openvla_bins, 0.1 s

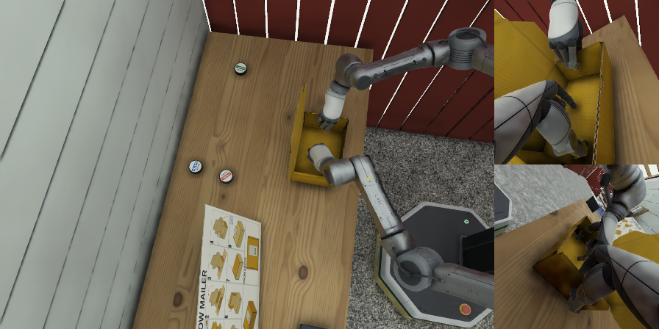R 276 -157 1459, -24 25 94, -21 93 -30, 7, tips 17 34 122, 19 60 121, 7 54 71, -11 47 60. L 262 -6 1439, 7 33 94, 39 86 -33, 47, tips 12 -8 133, 16 -95 134, 7 -47 80, -11 -44 71. Base. Camera 1388, -7 -33 -94

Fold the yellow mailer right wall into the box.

128 129 129 126 127 128 0 128 128 128 128 128 128 128 128 128 128 128 128 128 128 128 128 128 128 78 128 128 128 128 128 128 128 128 128 128 128 128 128 128 128
